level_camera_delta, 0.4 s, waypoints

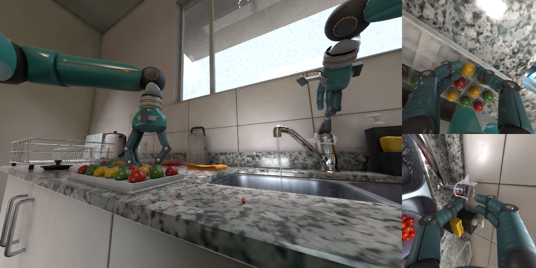R 401 -145 409, 40 57 72, 28 -82 49, 21, tips 0 -20 145, 12 19 147, -12 19 147. L -138 24 354, 0 100 0, 100 0 -1, 25, tips 0 22 145, 12 -19 146, -12 -22 147. Base. Head 29 -9. Camera 227, 0 -15 99, 100 0 0

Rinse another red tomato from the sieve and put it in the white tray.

R500500500499500500501t500500500i500500500m500500500 L500496500500500500505t500502500i500497501m500499500 B500500500
